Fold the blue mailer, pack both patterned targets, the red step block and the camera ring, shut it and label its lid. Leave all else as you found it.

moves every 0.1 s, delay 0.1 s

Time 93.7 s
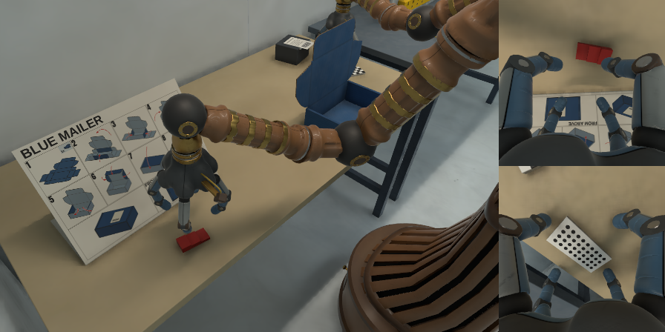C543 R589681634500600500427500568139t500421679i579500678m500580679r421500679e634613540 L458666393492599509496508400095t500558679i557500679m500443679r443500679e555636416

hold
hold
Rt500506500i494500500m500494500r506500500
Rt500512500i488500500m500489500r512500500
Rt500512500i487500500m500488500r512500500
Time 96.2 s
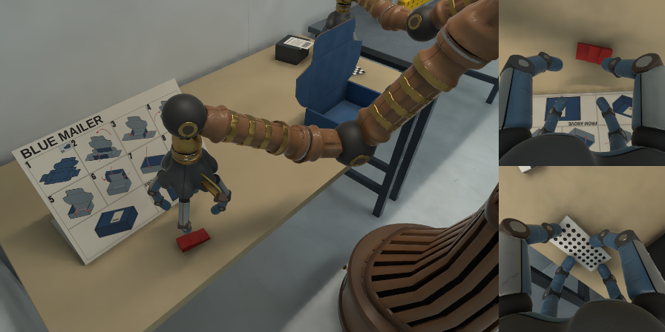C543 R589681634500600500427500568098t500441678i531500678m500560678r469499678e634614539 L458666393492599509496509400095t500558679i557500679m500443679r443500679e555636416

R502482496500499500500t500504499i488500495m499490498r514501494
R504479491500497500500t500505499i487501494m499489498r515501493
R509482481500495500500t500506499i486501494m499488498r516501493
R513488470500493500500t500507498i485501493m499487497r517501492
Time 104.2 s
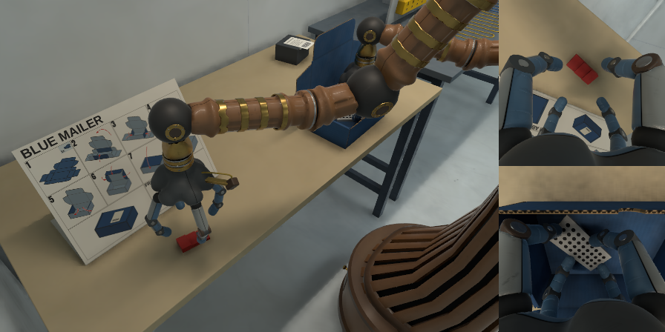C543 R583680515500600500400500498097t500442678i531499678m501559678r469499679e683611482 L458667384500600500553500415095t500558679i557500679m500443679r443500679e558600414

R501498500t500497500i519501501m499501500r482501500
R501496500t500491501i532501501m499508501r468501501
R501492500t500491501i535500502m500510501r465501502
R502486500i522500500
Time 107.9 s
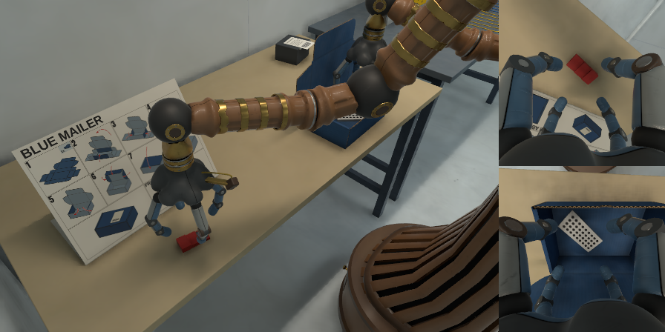C543 R585658514500600500400500498116t500432679i568500679m500568679r433500679e682611482 L458667384500600500553500415095t500558679i557500679m500443679r443500679e558600414

hold
Re497500498
hold
hold
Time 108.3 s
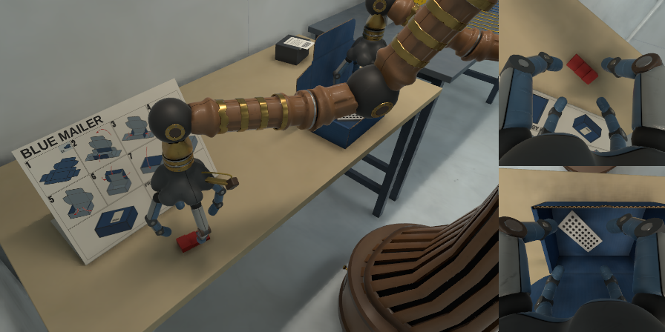C543 R585658514500600500400500498116t500432679i568500679m500568679r433500679e682611481 L458667384500600500553500415095t500558679i557500679m500443679r443500679e558600414

hold
hold
Re497500498
hold
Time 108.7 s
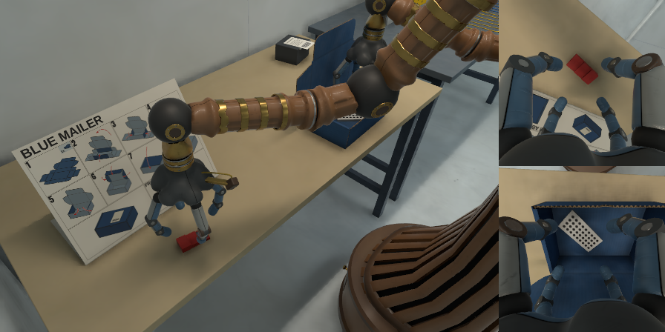C543 R585658514500600500400500498116t500432679i568500679m500568679r433500679e681611480 L458667384500600500553500415095t500558679i557500679m500443679r443500679e558600414

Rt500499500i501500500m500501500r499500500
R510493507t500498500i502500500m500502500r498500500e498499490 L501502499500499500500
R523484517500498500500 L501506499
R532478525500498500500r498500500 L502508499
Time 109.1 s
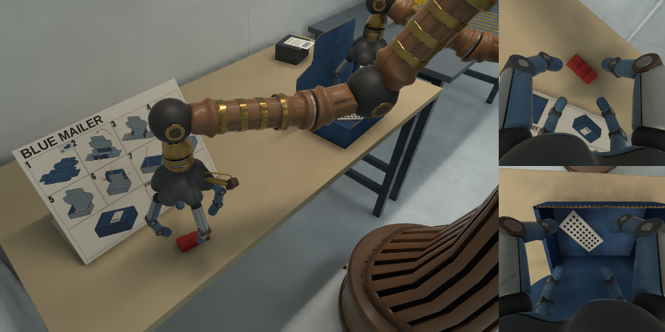C543 R586657515500600500400500498117t500431679i568500679m500568679r432500679e681611477 L458667384500600500553500415095t500558679i557500679m500443679r443500679e558600414

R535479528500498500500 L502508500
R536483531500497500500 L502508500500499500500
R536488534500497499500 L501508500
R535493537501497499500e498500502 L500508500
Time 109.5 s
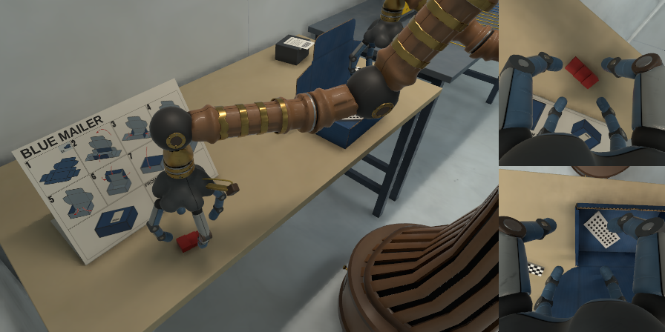C543 R601648527499600500400499494119t500430679i569500679m500569679r431500679e682610469 L458671384501600500554500416095t500558679i557500679m500443679r443500679e558600414

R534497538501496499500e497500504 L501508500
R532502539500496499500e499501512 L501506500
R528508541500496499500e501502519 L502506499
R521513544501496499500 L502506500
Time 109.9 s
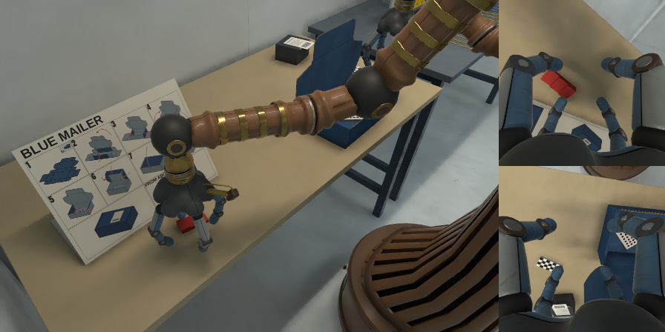C543 R615647543499600499401499488119t500430679i569500679m500569679r430500679e681610470 L458675384501600500554500416095t500558679i557500679m500443679r443500679e558600414

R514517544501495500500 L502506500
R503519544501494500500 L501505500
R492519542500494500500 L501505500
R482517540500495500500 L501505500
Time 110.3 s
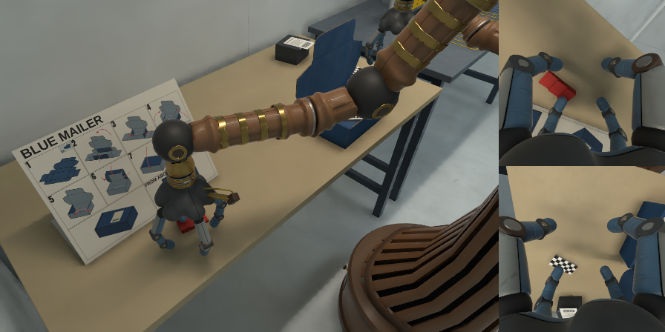C543 R620654563500600500402500480119t500430679i569500679m500569679r430500679e683611484 L458678384501600500554500416095t500558679i557500679m500443679r443500679e558600413

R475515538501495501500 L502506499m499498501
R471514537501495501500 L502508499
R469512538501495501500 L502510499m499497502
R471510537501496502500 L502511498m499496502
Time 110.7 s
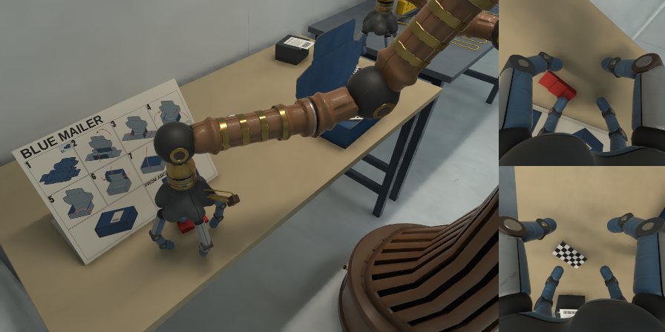C543 R610662580501600499404501472120t500430679i569500679m500569679r430500679e683607509 L458679384499600501554502416093t500558679i557500679m501445677r443500679e558600413

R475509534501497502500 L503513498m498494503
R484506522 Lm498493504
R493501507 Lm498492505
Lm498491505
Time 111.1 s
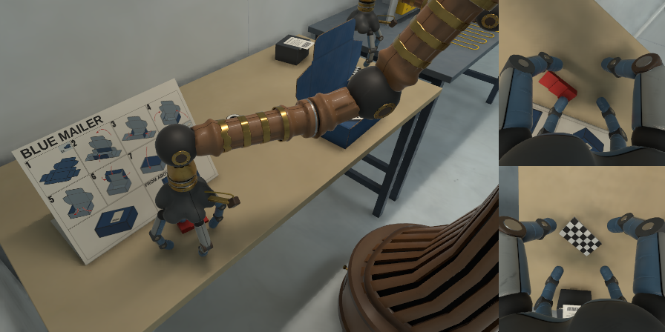C543 R601666595501600499405501468120t500430679i569500679m500569679r430500679e679600527 L457680384498600503554504416092t500558679i557500679m501447676r443500679e558600413

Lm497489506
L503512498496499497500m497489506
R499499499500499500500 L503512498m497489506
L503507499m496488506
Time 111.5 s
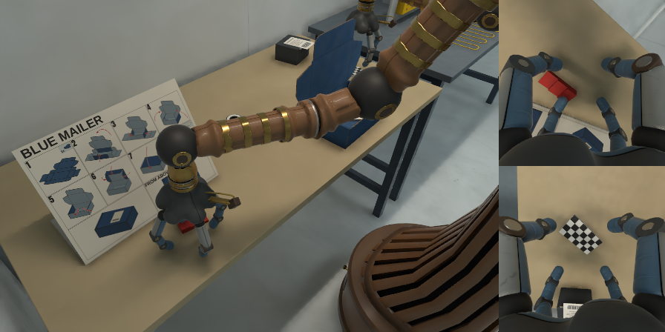C543 R600666595500600500405500468120t500430679i570500679m500569679r430500679e679600527 L458680384497600503554504416092t500558679i557500679m501446677r443500679e558600412

R499499499500500500500 L502490501m496487506e496497507
R499499498 L500477510m497487505e496496511
L496477530497501498500m500497500e497495515
L497489540m502506497
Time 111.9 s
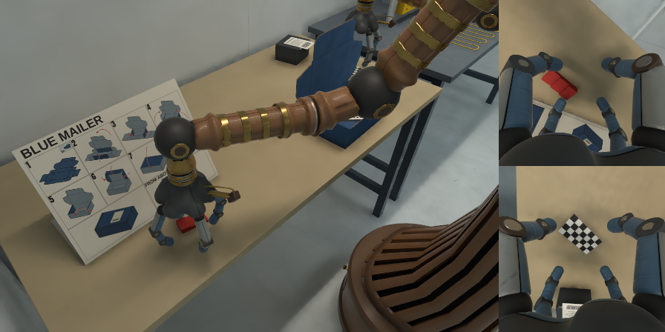C543 R599666595500600500406500467120t500430679i570500679m500569679r430500679e679600527 L458675386499600501555502416104t500558679i557500679m498434683r443500679e559600414

L499509528499501499500m502508496
L500523511
L500525502
L500519500
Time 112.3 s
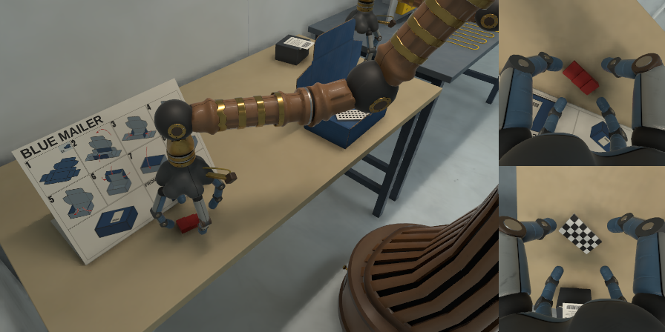C543 R600666595500600500406500467120t500430679i569500679m500569679r430500679e679600526 L456678397500600499553499415097t500558679i557500679m500442679r443500679e558599418

L501509499
hold
L502501500
Li501500500
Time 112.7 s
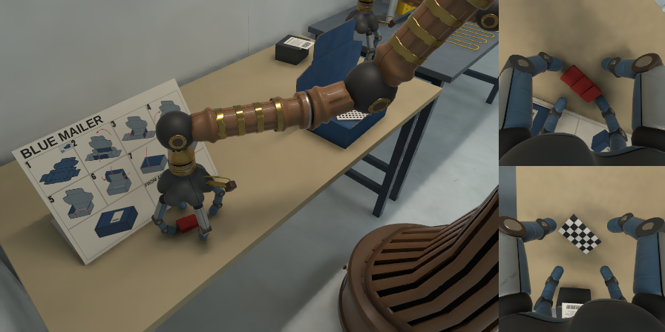C543 R600666595500600500406500467120t500430679i570500679m500569679r430500679e679600526 L456682397500600500553500415096t500558679i557500679m500442679r443500679e558599417

Lt500496500i497500500m500503500r503500500
Lt500491500i491500500m500509500r509500500
Lt500488500i489500500m500511500r511500500
Lt500488500i489500500m500511500r511500500
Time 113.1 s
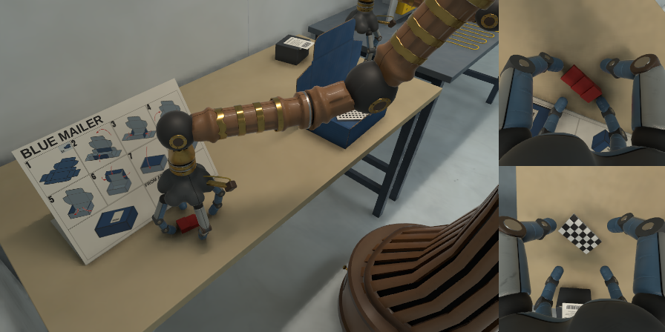C543 R600666595500600500406500467120t500430679i570500679m500569679r430500679e679600527 L456682398500600500553500415089t500554679i555500678m500445678r445500679e558599417

Lt500488500i489500500m500511500r511500500
Lt500488500i489500500m500511500r511500500
Lt500488500i501500500m500511500r499500500
Lt500488500m500511500
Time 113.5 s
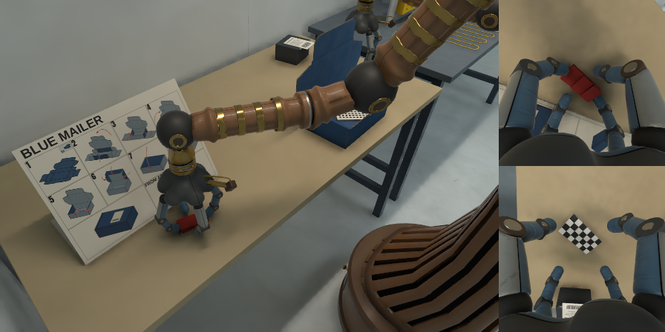C543 R600666595500600500406500467120t500430679i570500679m500569679r430500679e679600527 L456682398500600500553500415059t500538679i545500679m500459679r455500679e558599417

Lt500488500m500512500
Lt500488500m500512500
Lt500491500m500512500
Lt500499498i497500499m500502498r503500499
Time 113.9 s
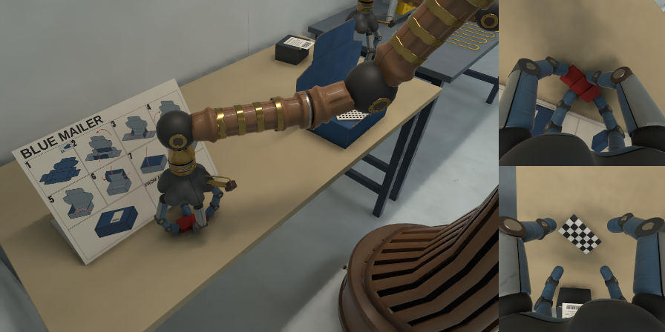C543 R600666595500600500406500467120t500430679i570500679m500569679r430500679e679600527 L456682397500600500553500415032t500524679i546500679m500471679r453500679e558599417

Lt500493494i488500496m500511493r512500496
Lt500486491i480500493m500519488r521500493
Lt500484491i478500492m501523488r523500492
hold
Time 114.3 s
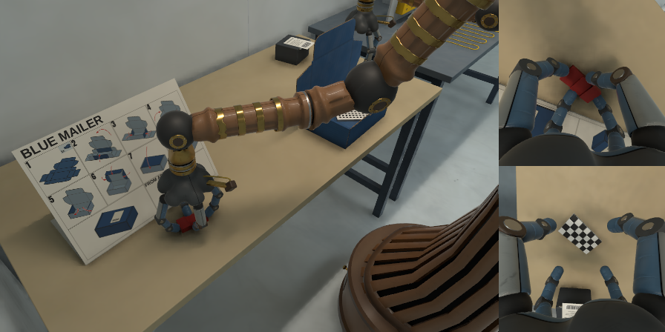C543 R600666595500600500406500467120t500430679i570500679m500569679r430500679e679600527 L456683398500600500553500415030t500523678i543500677m500473678r456500678e558599417

hold
L502490499m500522488
L502480500
L506476504500501500500i484500494r520501493
L512477509500502500500
